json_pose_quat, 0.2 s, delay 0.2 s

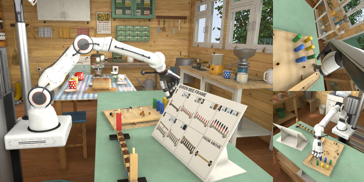R 821 98 113, 23 -18 -96, 60 80 -1, 14, tips 21 41 177, 22 91 178, 9 62 106, -14 57 94, -30 55 85. Base. Camera 386 -1229 486, 15 96 -23, 99 -15 1
{"arm": {"position": [0.821, 0.098, 0.113], "rotation": [0.139, 0.310, 0.939, -0.052], "gripper": 0.014, "thumb": [0.021, 0.041, 0.177], "index": [0.022, 0.091, 0.178], "middle": [0.009, 0.062, 0.106], "ring": [-0.014, 0.057, 0.094], "little": [-0.030, 0.055, 0.085]}, "base": [0.000, 0.000, 0.000]}

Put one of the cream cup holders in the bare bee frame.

{"arm": {"position": [0.867, 0.083, 0.090], "rotation": [0.165, 0.248, 0.954, -0.042], "gripper": 0.015, "index": [0.022, 0.092, 0.178], "ring": [-0.015, 0.057, 0.093]}}
